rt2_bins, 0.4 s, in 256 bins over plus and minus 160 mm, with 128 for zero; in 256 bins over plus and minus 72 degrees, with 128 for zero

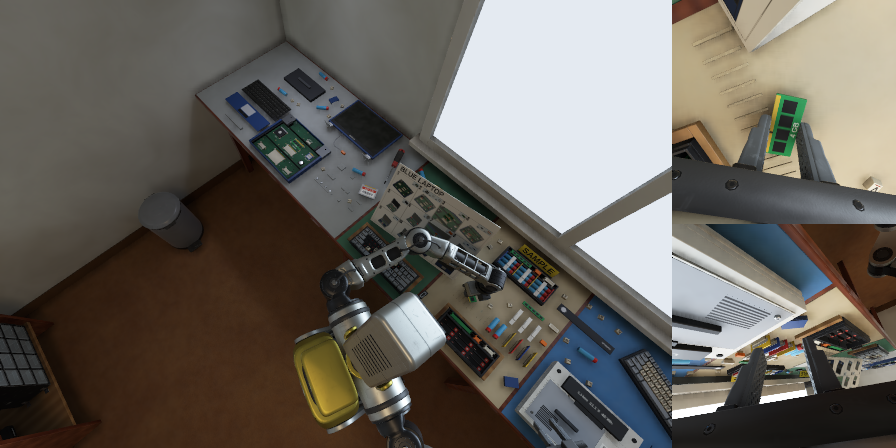R 483 -397 98, 18 68 -71, -97 26 1, 40. L 539 44 25, 0 0 -100, 96 -27 0, 29. Base. Camera -20 3 1268, 15 39 -91, 92 -40 -2

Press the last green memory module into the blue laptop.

0 128 128 128 128 128 128 162 110 144 177 128 128 128 254 128 128 128
